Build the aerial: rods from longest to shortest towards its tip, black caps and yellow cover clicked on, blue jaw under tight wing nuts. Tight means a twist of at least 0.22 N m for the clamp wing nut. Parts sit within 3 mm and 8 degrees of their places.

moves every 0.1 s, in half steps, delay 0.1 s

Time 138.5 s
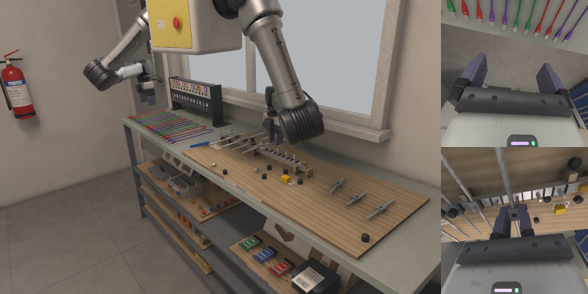C523 R545611517500600500559500419019e547566435 L399592627500600500561500421094e377541548

R476508537
R488506519
hold
hold
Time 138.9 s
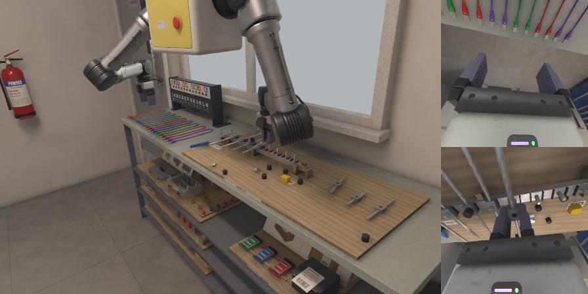C523 R542613522500600500559500419019e545569440 L399592627500600500561500421094e377541548

hold
R500506500
R500510500
R500514500
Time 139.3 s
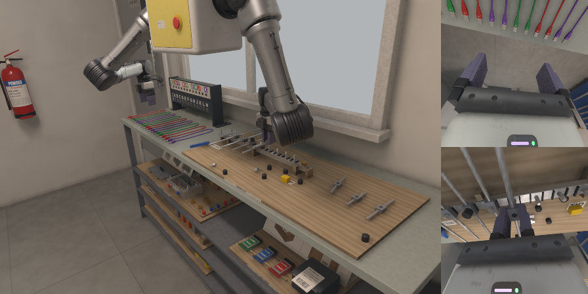C523 R542614522500600500559500419019e545569440 L399592627500600500561500421094e377541548

R500516500
R500520500
R501522498
R500522500
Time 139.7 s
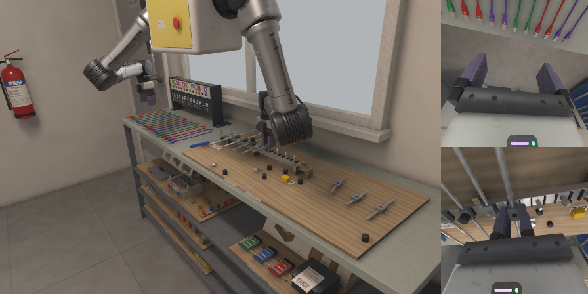C523 R542618522500600500559500419019e544569440 L399592627500600500561500421094e377541548

R500520500
R500514500
R500510500500500500510e507498501
R500504500500500500507
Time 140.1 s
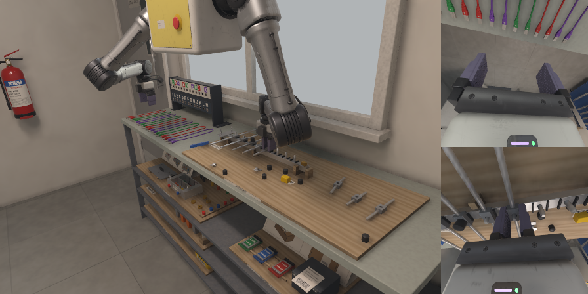C523 R542621522500600500559500419019e544569440 L399592627500600500561500421094e377541548

hold
hold
hold
hold
